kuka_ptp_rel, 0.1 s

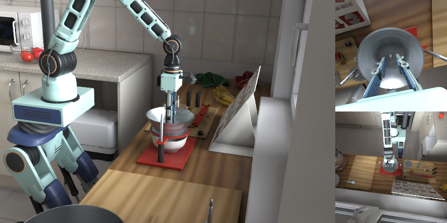R joints 10 24 14 112 -9 46 9, 477 9 136, 1 -1 -100, -1 -100 1, 32. Torso joints 344. Base. Camera 786 -1311 663, -22 91 -34, 97 25 3

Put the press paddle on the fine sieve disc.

PTP_REL {A1 1.02, A2 -1.63, A3 -0.19, A4 -1.10, A5 0.75, A6 1.95, A7 -0.81}
